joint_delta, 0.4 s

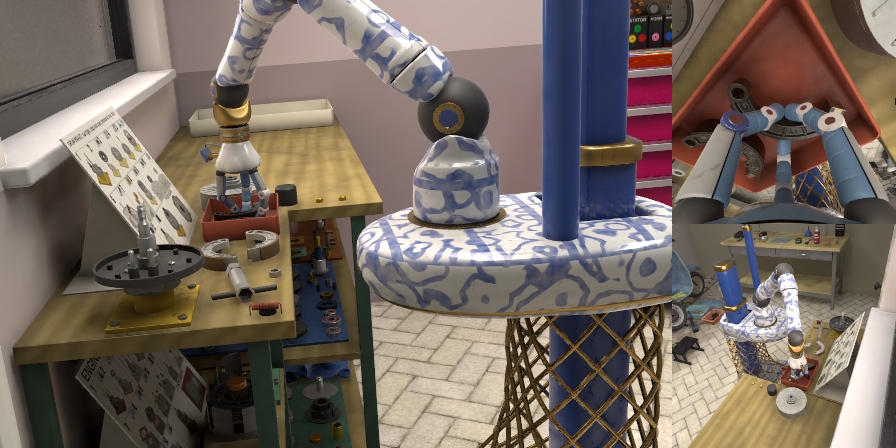R joints 21 41 -28 98 25 47 101, 426 -321 822, -1 0 -100, -95 -32 1, 23, tips 0 -8 147, 7 5 147, -36 20 146. Torso joints 479. Camera 325 1209 1225, -5 -96 -28, -99 8 -7

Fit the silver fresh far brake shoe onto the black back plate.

R463430482533464529496499t500500500i500499500m499500500
